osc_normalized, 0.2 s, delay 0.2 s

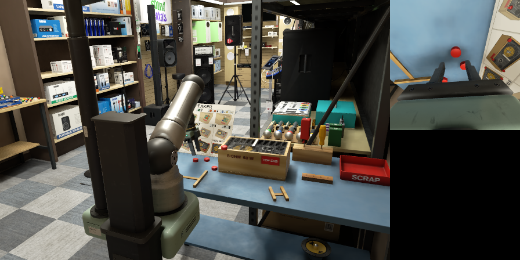R 651 152 61, 0 -23 -97, 100 -2 0, 50. Base. Camera -688 -463 655, 86 40 -31, 40 -91 -4

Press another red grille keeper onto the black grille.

[0.001, 0.004, -0.002, -0.001, -0.001, 0.005, 0.09, 0.000, 0.000, 0.000]
